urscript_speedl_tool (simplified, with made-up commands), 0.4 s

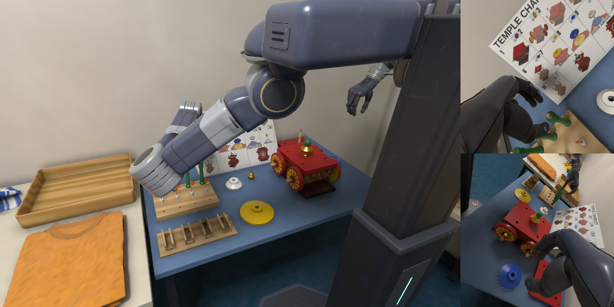R 550 383 1028, 0 100 0, -93 0 -35, 39, tips 15 20 124, 24 74 126, 7 73 125, -10 41 66, -22 39 59. L -129 479 867, 0 100 0, 11 0 -99, 36, tips 15 -21 125, 24 -72 125, 7 -72 125, -10 -41 66, -21 -39 60. Base. Camera 625, -1 49 87, 100 2 0

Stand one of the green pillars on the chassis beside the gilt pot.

right: speedl(in_tool([0.000, 0.000, 0.000, 0.00, 0.00, 0.00]), a=5)
right: rq_move(152)
right: set_thumb([0.000, 0.000, 0.000])
right: set_index([0.000, 0.000, 0.000])
right: set_middle([0.000, 0.000, 0.000])
right: set_ring([0.000, 0.000, 0.000])
right: set_little([0.000, 0.000, 0.000])
left: speedl(in_tool([-0.002, -0.001, 0.058, 0.00, 0.00, 0.00]), a=5)
left: rq_move(160)
left: set_thumb([0.000, 0.000, 0.000])
left: set_index([0.000, 0.000, 0.000])
left: set_middle([0.000, 0.000, 0.000])
left: set_ring([0.000, 0.000, 0.000])
left: set_little([0.000, 0.000, 0.000])
set_base([0.000, 0.000, 0.000])
